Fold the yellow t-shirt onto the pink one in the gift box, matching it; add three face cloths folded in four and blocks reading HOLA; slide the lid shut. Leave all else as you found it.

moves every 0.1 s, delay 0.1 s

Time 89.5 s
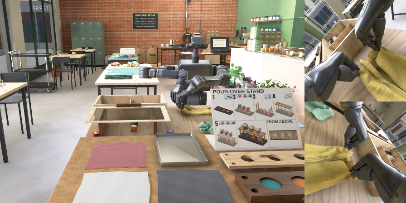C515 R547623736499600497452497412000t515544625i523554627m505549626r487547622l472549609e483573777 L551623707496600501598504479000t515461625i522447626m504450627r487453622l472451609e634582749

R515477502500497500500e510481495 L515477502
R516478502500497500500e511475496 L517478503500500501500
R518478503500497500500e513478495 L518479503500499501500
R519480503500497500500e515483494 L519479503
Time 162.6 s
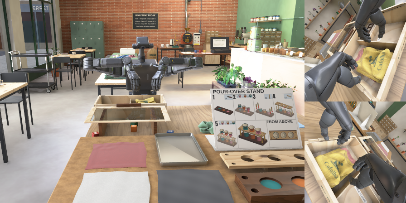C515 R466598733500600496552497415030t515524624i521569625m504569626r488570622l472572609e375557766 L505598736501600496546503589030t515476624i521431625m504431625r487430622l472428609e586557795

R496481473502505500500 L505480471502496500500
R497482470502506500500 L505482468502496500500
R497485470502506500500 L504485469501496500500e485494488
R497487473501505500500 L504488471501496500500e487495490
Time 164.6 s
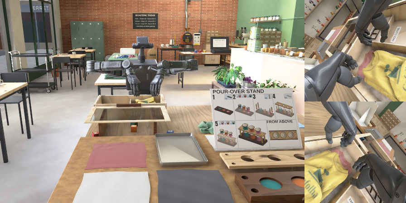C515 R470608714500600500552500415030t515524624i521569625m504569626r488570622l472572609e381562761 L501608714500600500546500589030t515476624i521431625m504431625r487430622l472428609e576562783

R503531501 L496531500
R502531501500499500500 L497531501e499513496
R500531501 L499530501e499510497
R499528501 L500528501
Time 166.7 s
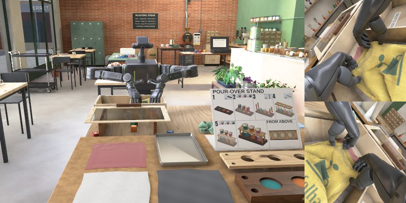C515 R470629714500600500553500415029t515525624i521569625m504569626r488570622l472572609e382574759 L500629714500600500546500589030t515476624i521431625m504431625r487430622l472428609e576572781

R500499501 L500499501
Lt500500501
hold
Ri500501501
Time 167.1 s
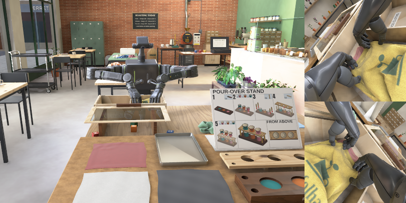C515 R470629714500600500553500415029t515525624i521570626m504569626r488570622l472572609e382574759 L500629714500600500546500589030t515475625i521431625m504431625r487430622l472428609e576572781

hold
Rt501499501 Lt501501500
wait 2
Rt500499500
R500499499 L500499500t500501499
R500499498i500500499 L501499498500501500500
R501500496 L501499496
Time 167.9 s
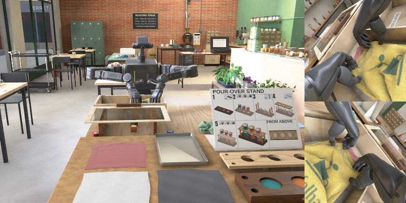C515 R470629713500600500553500415031t515523625i521569625m504569626r488570622l472572609e382574759 L501629713500600500547500589031t515476624i521431625m504431625r487430622l472428609e576572781

R501500494 L501500494
R501499493t500501499 L501500493499500499500
R501499493 L501499493r500502500l500501500
R501499494 L501499494t500495499i500503499m500502499r500506500l500506500
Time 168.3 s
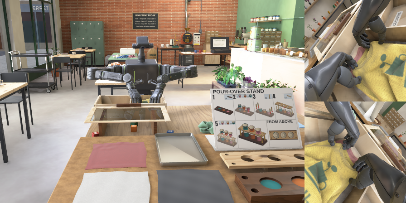C515 R471629710500600500553500415031t515523624i521569625m504569626r488570622l472572609e383574758 L501629710501600500547500588031t515477624i521431625m504431625r487431622l472429609e574573780

R501499495t500502500 L501499495t501489498i500505499m500503499
R501499496t500501500m500499500r500498500l500498500 L501500496t501487498i500507499m500504499
R501499497t500506499i500498500m500498499r500494500l500494500 L501499497r500502500
Rt500510498i500495499m500496499 Lt500497500m500502500r500502500l500502500
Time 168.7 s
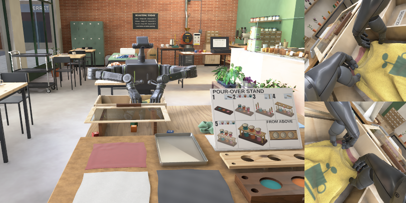C515 R471629709500600500553500415029t516524624i521569625m504568625r488568622l472570609e384574758 L501629708501600500547500588015t516466622i521437624m504435624r487436622l472434609e574573780

Rt500510498 Lt499501500m500502500r500503500l500503500
Rt500506499r500498500l500498500 Lt499503501r500503500l500503500
Rt500501500r500498500l500498500 Lt499503501i500499501r500503500l500503500
Rt500498501i500501501 Lt500504502m500500501
Rr500498500l500498500 Lt500503501
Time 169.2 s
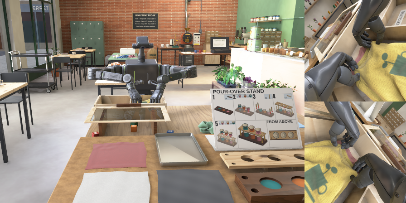C515 R471629708500600500553500415021t515530624i521566625m504565625r488561622l472563609e384574758 L501629708501600500547500588018t515470624i521437625m504437625r487441622l472439609e574573780

Rt500498501 Lm500501500r500502500l500501500
Rm500499500r500498500l500498500 Ll500502500
Lm500501500
Rt500499500
R500499500 L500499500
R500499499 L500499499
R501500497 L501499497
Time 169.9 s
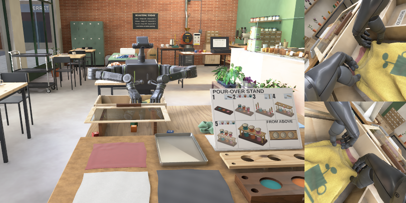C515 R471629708500600500553500415021t515529624i521566625m504564625r488560622l472562609e384574757 L502629708501600500547500588018t515470624i521437625m504437625r487442622l472440609e573573780

R501500495 L501500495
R501500494 L501500494
R501499494 L501499494
R501499494 L502499493500500501500
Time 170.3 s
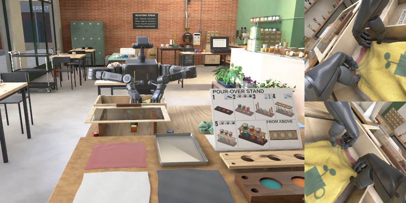C515 R472629705500600500553500415022t515528624i521566625m504564625r488560622l472562609e385574757 L502630705501600500547500588018t515470624i521437625m504437625r487442622l472441609e572574779

R501499494 L502499493
R501500494 L502499494
R501500494 L501499495
R501499496 L501499496
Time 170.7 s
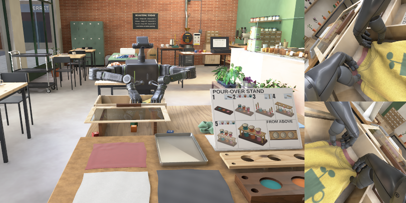C515 R472630703500600500553500415022t515528624i521566625m504564625r488560622l472562609e387575756 L503630702500600500547500588018t515470624i521437625m504437625r487442622l472441609e572574778

R500499497 L501499497
R500499499 Lt500501500i500499500m500498500r500498500l500498500
Lt500505500i500494500m500493500r500488500l501491500
L499499501l501491500
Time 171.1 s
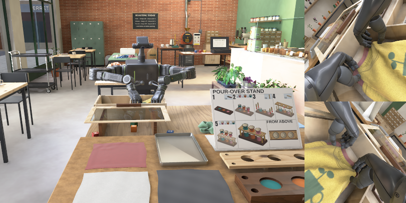C515 R472630702500600500553500415022t515528624i521566625m504564625r488560622l472562609e387575756 L503630702500600500547500588024t515473624i521434625m504433625r487436622l473436610e571575778

Ll501492500
Ll500495500
hold
R500497501t500499500 L500497501t500503500i500498500m500498500r500498500l499496500
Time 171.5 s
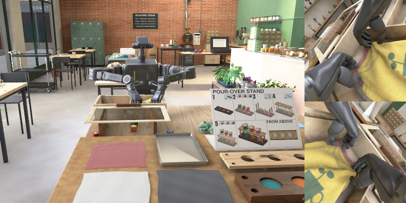C515 R472630702500600500553500415022t515528624i521566625m504564625r488560622l472562609e387575756 L503630702500600500547500588030t515475624i521431625m504430625r487430622l473429610e571575778

R500491501t500498500i500502500m500502500r500504500l500503500 L500491501
R500483501t500496501i500504501m500505501r500509500l500509500 L500484501
R500475501499499500500t500495500i500505500m500507500r500510500l500510500 L500476501e498487500
R500470502m500505500r500508500l501509500 L500470502
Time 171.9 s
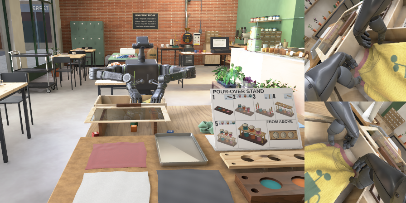C515 R472624702500600500554500416029t515525624i521570626m504568625r488568622l472570609e387573756 L503625702500600500547500588034t515478624i521429625m504429625r487428622l472427610e571572778

R499467503500500500500m500503500 L501466503500499499500
R498466506t500499500 L502466506
R496466509500502500500 L502466509500499500500
R494467514500503500500 L503467514500498500500
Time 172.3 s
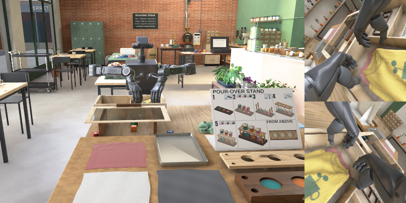C515 R471610704500600500553500415034t515522624i521571625m504571625r488572622l473574609e386567758 L504610704500600500545500589034t515478624i521429625m504428625r487428622l472427610e572566780

R492467518500503500500 L505467518e508482510
R491469521500503500500 L506468521500498500500
R490472521500504500500 L506472522500498500500
R491477519500504500500 L505477521500498500500
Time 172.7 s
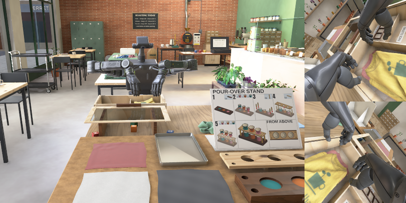C515 R468600711500600499549499413034t515522624i521571625m504571625r488572622l473574609e382561761 L505600711500600500543500590034t515478624i521429625m504428625r487428622l472426610e576559784

R492483516 L505483517
R495489512501502500500 L503488512501499500500
R497494507 L502494507
hold
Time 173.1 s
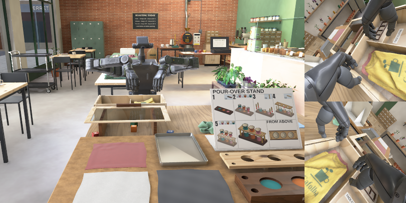C515 R465595715500600500546500411034t515522624i521571625m504571625r488572622l473574609e380558763 L507595716500600500542500591034t515478624i521429625m504428625r487428622l472426610e578557787

L500499501
hold
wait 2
R502503505500499500500 L497503505
R504508509500497500500e500500500 L494508509499501500500
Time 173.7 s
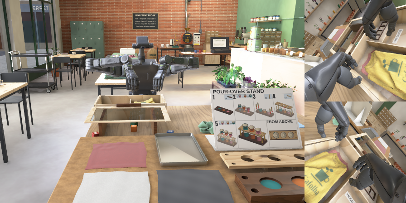C515 R466595716500600500546500411034t515522624i521571625m504571625r488572622l473574609e379558763 L506595716500600500542499591034t515478624i521429625m504428625r487428622l472426610e578557787

R506515514500496500500 L490516514499502500500
R506519517499496500500 L488520517499503500500e502505500
R507524518499496500500 L487524518500503500500
R506526517500496501500 L488526517
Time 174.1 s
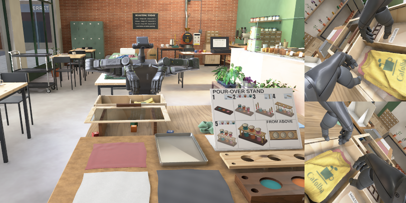C515 R468603721500600499551499414034t515522624i521571625m504571625r488572622l473574609e378560763 L502603722500600499545500589034t515478624i521429625m504428625r487428622l472426610e579559787

R505528513 L491528513500502501500
R503529509500498500500 L494529508
R502531504 L498530504500501500500
R500531502 L499531502e500511497
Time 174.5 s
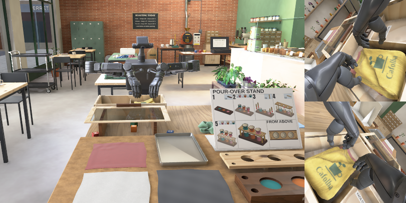C515 R469613725500600499554500416034t515522624i521571625m504571625r488572622l473574609e378565762 L500613725500600500546501589034t515478624i521429625m504428625r487428622l472426610e580565786

R499529501 L500529501
R500525501500500500500 L500526501
R500520501 L500520502
R500514501 L500514501
